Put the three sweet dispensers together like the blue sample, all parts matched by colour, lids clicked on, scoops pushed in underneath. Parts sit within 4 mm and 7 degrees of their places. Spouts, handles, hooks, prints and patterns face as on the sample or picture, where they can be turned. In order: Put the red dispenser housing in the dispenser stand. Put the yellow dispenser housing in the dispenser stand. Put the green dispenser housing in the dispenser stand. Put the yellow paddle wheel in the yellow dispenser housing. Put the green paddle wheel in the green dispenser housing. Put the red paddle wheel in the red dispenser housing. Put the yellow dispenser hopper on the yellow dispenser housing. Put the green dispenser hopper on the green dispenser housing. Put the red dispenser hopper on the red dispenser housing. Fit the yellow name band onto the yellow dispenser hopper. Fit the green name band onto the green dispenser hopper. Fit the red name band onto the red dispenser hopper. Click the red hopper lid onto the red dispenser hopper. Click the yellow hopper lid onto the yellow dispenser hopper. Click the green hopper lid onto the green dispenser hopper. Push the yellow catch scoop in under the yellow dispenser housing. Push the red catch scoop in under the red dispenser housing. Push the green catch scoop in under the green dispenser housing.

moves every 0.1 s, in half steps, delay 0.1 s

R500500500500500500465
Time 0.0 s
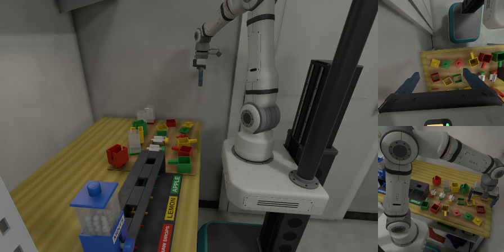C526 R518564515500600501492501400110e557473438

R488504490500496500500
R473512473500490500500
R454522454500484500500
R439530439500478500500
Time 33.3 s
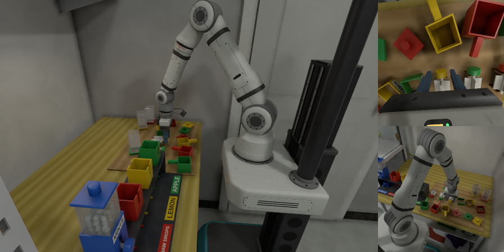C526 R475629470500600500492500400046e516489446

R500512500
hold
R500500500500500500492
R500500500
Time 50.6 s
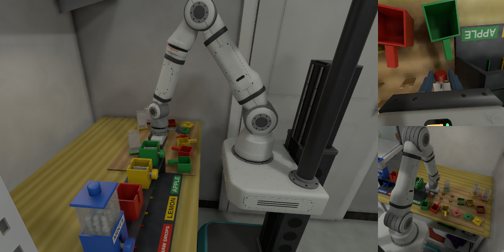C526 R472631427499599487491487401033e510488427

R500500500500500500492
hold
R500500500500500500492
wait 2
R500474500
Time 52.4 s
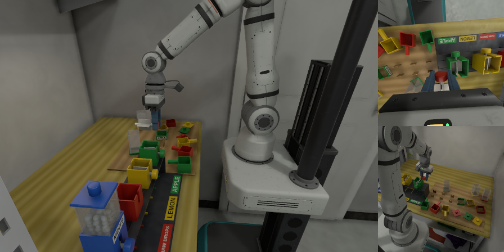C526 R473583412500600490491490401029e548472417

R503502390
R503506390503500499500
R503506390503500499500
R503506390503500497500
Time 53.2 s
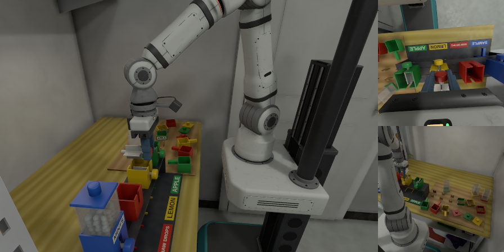C526 R474583366503600496493497400029e541474403

R502506400503500497500
R502504419
R501504444
R502502473500498500500
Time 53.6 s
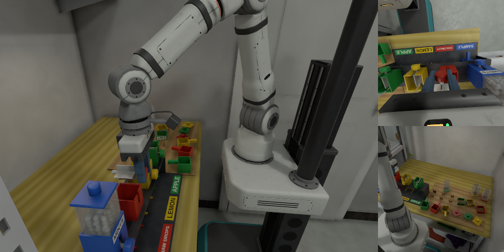C526 R474584346505600499492500400029e536478393

R500500492
R500500500500500500500
hold
R500502500
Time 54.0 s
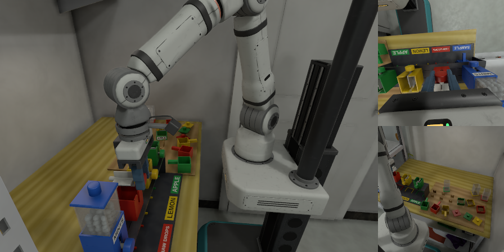C526 R475584342505600499493500400029e535479391

R498514499
R500528500
R500532500499502502500
R500530500
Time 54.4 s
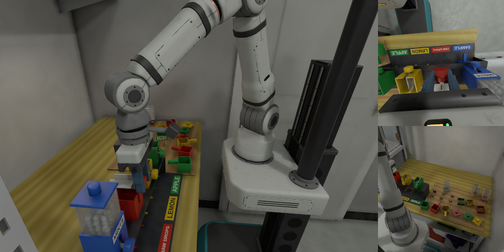C526 R474588342505600499493500400029e533480390

R502528501
R500528500
R500530500
R500534500
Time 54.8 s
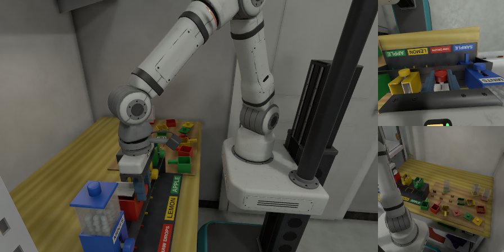C526 R475594342504600499492499400029e531481389

R500538500
R500536500
R500528500
R502520501
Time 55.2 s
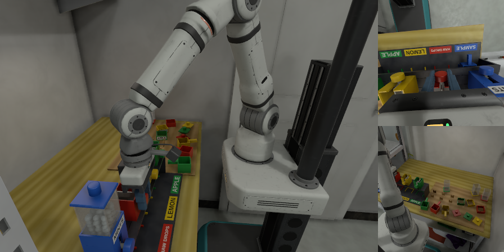C526 R474601342504600499492499400029e528483386

R502512501
hold
hold
R500506500501500498515
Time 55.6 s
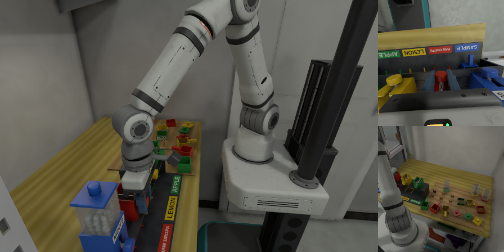C526 R474604342503600499492499400029e527484385

hold
R500504500501500498500
hold
hold
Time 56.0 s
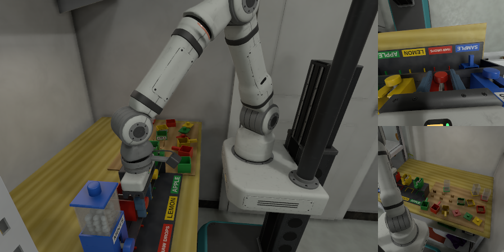C526 R474604342504600499492499400044e527484385

hold
R500472500
R499442502
R499414510
R495402523500498500523
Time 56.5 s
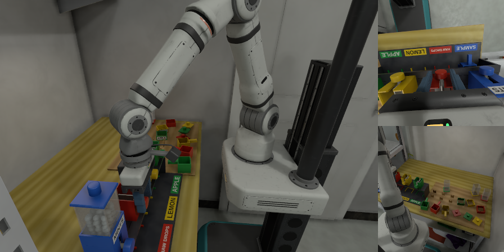C526 R474599342504600499492499400044e529482387

R487410548500496500500
R481430574500494500500
R477462593500494500500
R476488604502492501500
